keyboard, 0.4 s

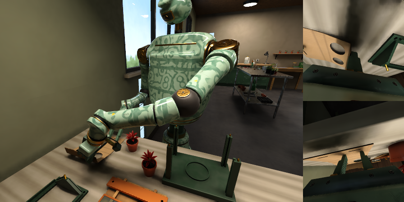R -212 443 642, -28 64 -71, 93 0 -37, 40. L -256 414 451, -40 91 15, -37 0 -93, 0. Base. Camera 461, 0 33 94, 100 0 0

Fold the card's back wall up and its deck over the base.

L> d10 r46 w25
